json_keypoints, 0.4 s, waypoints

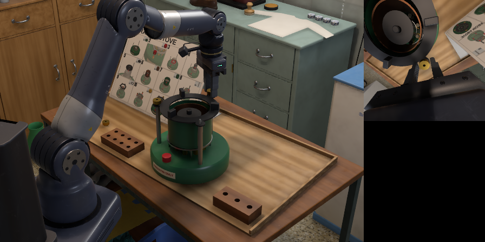R 546 -241 226, 0 -1 -100, 73 68 -1, 32. Base. Camera -803 -616 946, 81 28 -51, 32 -95 -2
{"arm": {"points": [546.7, -240.8, 346.4, 527.1, -259.3, 226.6, 565.4, -223.7, 226.2]}, "base": [0.0, 0.0, 0.000]}

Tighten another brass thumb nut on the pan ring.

{"arm": {"points": [546.7, -241.0, 346.6, 527.3, -249.3, 226.7, 565.5, -233.7, 226.5]}, "base": [0.2, -0.9, 0.000]}
